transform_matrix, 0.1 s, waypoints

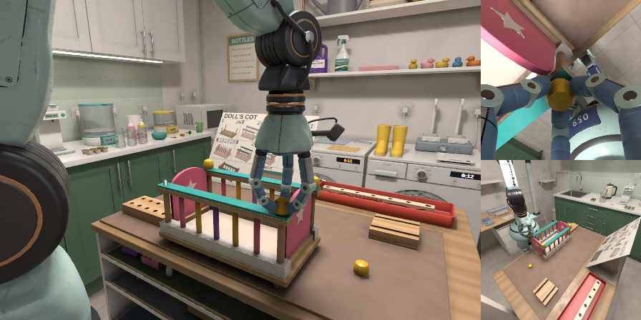R 311 -148 171, 0 0 -100, -97 -26 0, 21, tips 0 -19 146, 15 9 146, -17 9 146. Base. Camera -90 -329 354, 81 54 -24, 55 -84 -1
matrix: 0.260 -0.966 0.000 0.311 -0.966 -0.260 0.000 -0.148 0.000 0.000 -1.000 0.171; gripper: 0.021; thumb: 0.000 -0.019 0.146; index: 0.015 0.009 0.146; middle: -0.017 0.009 0.146
base: 0.000 0.000 0.000

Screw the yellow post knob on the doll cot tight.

matrix: -0.227 -0.974 0.000 0.311 -0.974 0.227 0.000 -0.148 0.000 0.000 -1.000 0.173; gripper: 0.027; thumb: 0.000 -0.022 0.146; index: 0.019 0.011 0.146; middle: -0.020 0.011 0.147
